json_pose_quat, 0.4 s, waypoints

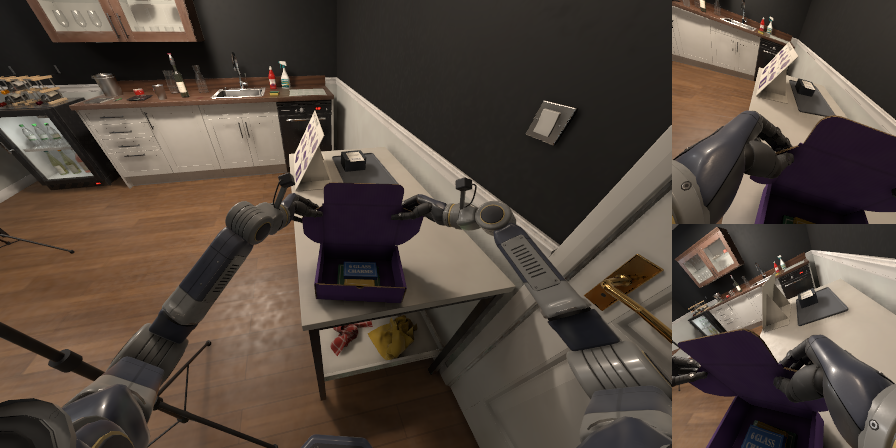R 633 -141 195, 1 87 -49, 100 -1 1, 0, tips 17 41 124, 23 52 125, 4 53 124, -12 52 122, -26 51 109. L 626 82 203, 37 -73 -58, -89 -45 0, 0, tips 16 -40 124, 22 -52 125, 5 -52 125, -12 -51 122, -27 -50 109. Base. Head 3 40. Camera 116 4 593, 76 4 -65, 5 -100 0
{"right": {"position": [0.633, -0.141, 0.195], "rotation": [0.352, -0.612, -0.610, -0.360], "gripper": 0.000, "thumb": [0.017, 0.041, 0.124], "index": [0.023, 0.052, 0.125], "middle": [0.004, 0.053, 0.124], "ring": [-0.012, 0.052, 0.122], "little": [-0.026, 0.051, 0.109]}, "left": {"position": [0.626, 0.082, 0.203], "rotation": [0.241, 0.756, -0.467, 0.390], "gripper": 0.000, "thumb": [0.016, -0.040, 0.124], "index": [0.022, -0.052, 0.125], "middle": [0.005, -0.052, 0.125], "ring": [-0.012, -0.051, 0.122], "little": [-0.027, -0.050, 0.109]}, "base": [0.000, 0.000, 0.000], "head": [0.051, 0.701]}

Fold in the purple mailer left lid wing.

{"right": {"position": [0.632, -0.139, 0.184], "rotation": [0.355, -0.617, -0.608, -0.352], "thumb": [0.020, 0.076, 0.104], "index": [0.019, 0.033, 0.115], "middle": [0.005, 0.045, 0.121], "ring": [-0.012, 0.047, 0.119], "little": [-0.027, 0.050, 0.109]}, "left": {"position": [0.623, 0.079, 0.203], "rotation": [0.177, 0.821, -0.338, 0.424], "thumb": [0.020, -0.076, 0.103], "index": [0.019, -0.030, 0.114], "middle": [0.005, -0.042, 0.119], "ring": [-0.011, -0.044, 0.120], "little": [-0.026, -0.049, 0.109]}}
